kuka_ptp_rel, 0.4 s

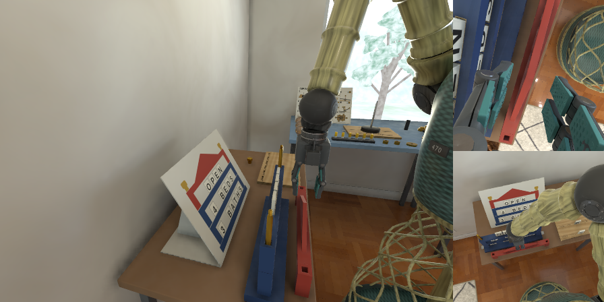R joints 148 -7 30 127 -25 -25 -29, 519 27 174, -1 -1 -100, -99 15 1, 48. Torso joints 615. Camera 671 581 515, 13 -91 -39, -99 -13 -2

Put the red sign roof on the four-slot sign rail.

PTP_REL {A1 -1.70, A2 -1.19, A3 -1.00, A4 0.18, A5 -0.48, A6 2.43, A7 0.25}
